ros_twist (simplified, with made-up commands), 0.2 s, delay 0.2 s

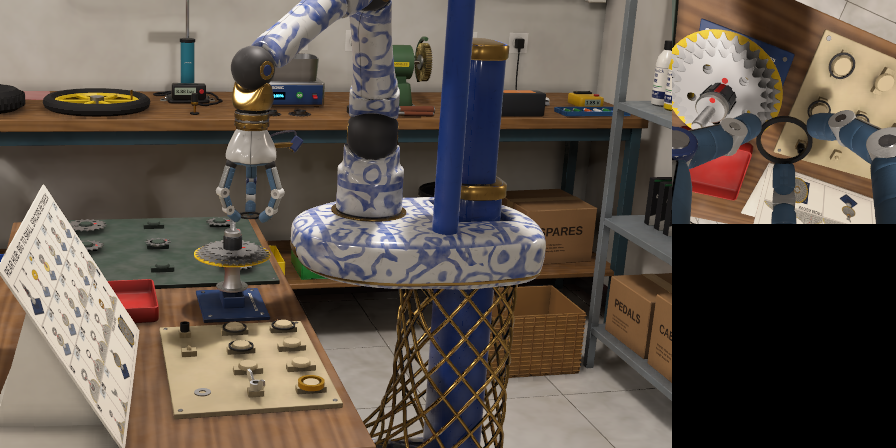R 358 310 194, 1 2 -100, 16 99 2, 38, tips 0 -27 146, 24 14 146, -23 13 147. Base. Camera 602 2030 689, -22 -93 -28, -98 21 4

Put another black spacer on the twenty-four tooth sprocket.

twist: {linear: {x: 0.028, y: -0.097, z: -0.055}, angular: {x: 0.00, y: 0.02, z: -0.11}}
gripper: {position: 0.023}
thumb: {thumb_x: 0.000, thumb_y: 0.000, thumb_z: 0.000}
index: {index_x: 0.000, index_y: 0.000, index_z: 0.000}
middle: {middle_x: 0.000, middle_y: 0.000, middle_z: 0.000}
cmd_vel: {linear: {x: 0.000, y: 0.000}, angular: {z: 0.00}}
